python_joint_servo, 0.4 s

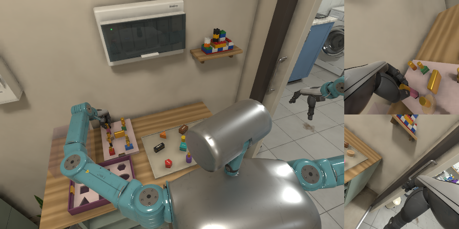R joints 133 96 -73 115 95 -97 20, 398 -463 256, 0 0 -100, 100 0 0, 96, tips 15 -12 123, 21 106 124, 4 106 125. L joints 100 56 -74 59 94 -62 -19, 673 443 87, 1 -2 -100, -95 33 -2, 10, tips 15 -33 125, 24 -57 125, 6 -58 125. Torso joints 177. Base. Camera -146 208 826, 74 -12 -66, -19 -98 -3
right.servo_j([2.324, 1.681, -1.273, 2.014, 1.650, -1.699, 0.340])
right.gripper.move(0.096)
right.move_thumb(0.015, -0.012, 0.123)
right.move_index(0.021, 0.106, 0.124)
right.move_middle(0.004, 0.106, 0.125)
left.servo_j([1.737, 0.983, -1.297, 1.033, 1.646, -1.089, -0.332])
left.gripper.move(0.010)
left.move_thumb(0.015, -0.033, 0.125)
left.move_index(0.024, -0.057, 0.125)
left.move_middle(0.006, -0.058, 0.125)
torso.move(0.177)
base.move(0.000, 0.000, 0.000)

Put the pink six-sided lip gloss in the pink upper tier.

left.servo_j([1.702, 0.986, -1.294, 1.040, 1.647, -1.059, -0.337])
left.gripper.move(0.000)
left.move_thumb(0.016, -0.039, 0.123)
left.move_index(0.023, -0.052, 0.124)
left.move_middle(0.006, -0.057, 0.125)
